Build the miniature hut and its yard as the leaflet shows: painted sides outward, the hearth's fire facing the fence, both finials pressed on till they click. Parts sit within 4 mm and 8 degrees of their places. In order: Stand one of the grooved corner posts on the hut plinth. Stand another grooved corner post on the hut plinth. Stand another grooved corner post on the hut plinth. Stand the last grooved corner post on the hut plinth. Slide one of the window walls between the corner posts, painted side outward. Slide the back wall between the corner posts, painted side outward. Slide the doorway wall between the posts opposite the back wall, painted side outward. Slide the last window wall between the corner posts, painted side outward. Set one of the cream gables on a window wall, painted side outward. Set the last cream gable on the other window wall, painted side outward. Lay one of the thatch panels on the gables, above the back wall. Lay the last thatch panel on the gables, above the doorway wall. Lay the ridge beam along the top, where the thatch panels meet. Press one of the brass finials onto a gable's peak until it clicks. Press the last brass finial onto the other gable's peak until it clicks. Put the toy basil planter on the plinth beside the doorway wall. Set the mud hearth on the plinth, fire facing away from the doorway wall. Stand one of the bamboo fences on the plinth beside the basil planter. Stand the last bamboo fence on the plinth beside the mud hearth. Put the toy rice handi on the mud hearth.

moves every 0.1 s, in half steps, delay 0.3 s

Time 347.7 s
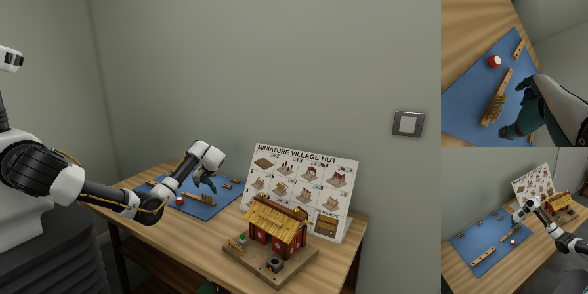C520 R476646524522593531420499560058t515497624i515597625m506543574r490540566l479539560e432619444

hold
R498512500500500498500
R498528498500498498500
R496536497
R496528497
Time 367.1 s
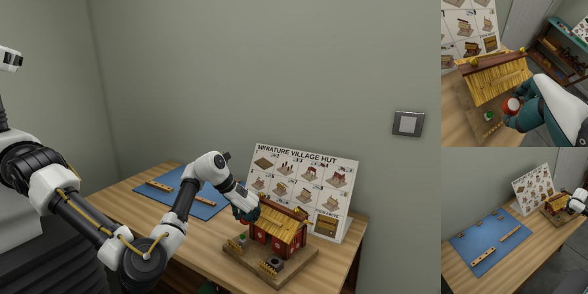C520 R515629436499598521594508466022t516521625i515571625m506545563r490543556l478542551e451610371

R550560458501542492500
R542558479501528494500
R527548497499514496500
R513536504498506498500
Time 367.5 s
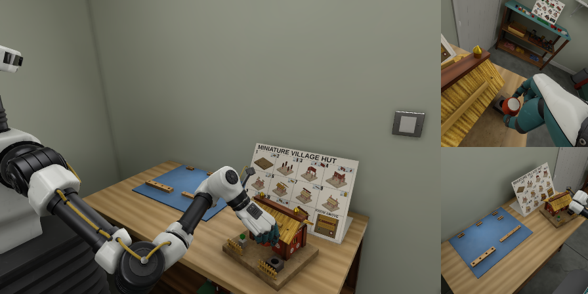C520 R528638421516597519573501432022t516521624i515571625m506545563r490543556l478542551e449611370

R503518507
hold
R498496500500500498500
hold
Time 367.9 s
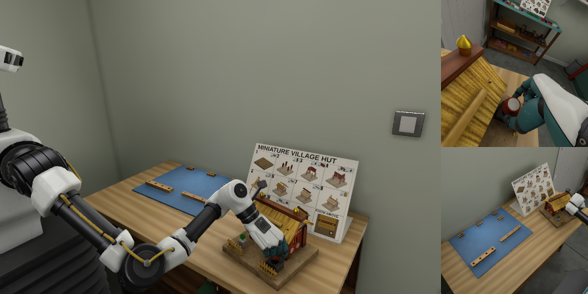C520 R534648420519597517566500425022t516521624i515571625m506545563r490543556l478542551e447619379

hold
R495504503
R493510503498500502500
R493510503
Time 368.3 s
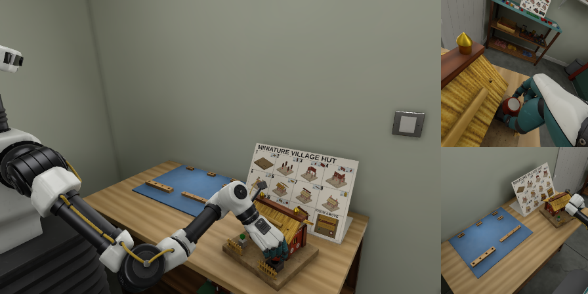C520 R534648420520597517566500425022t516521624i515571625m506545563r490543556l478542551e446620380

hold
R496496499
hold
hold
